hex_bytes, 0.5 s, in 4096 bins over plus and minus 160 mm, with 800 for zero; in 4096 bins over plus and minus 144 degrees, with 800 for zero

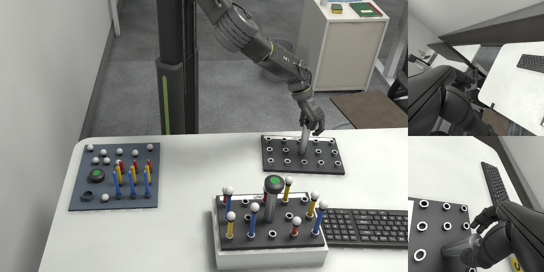R 351 830 1030, -8 99 7, 73 10 -68, 39, tips 12 14 104, 20 65 105, 5 65 105, -8 34 55, -18 33 50. L 464 344 1149, 0 100 0, -89 0 46, 81, tips 13 10 103, 18 -89 104, 3 -90 105, -11 -90 102, -24 -88 86. Base. Camera 957, 0 64 76, 100 -1 0

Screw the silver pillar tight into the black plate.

8077EE7FE7D47F874085E800800800800800800800800800800800800800800800800800800800800800000800800800800800800800800800800800800800800800800800800
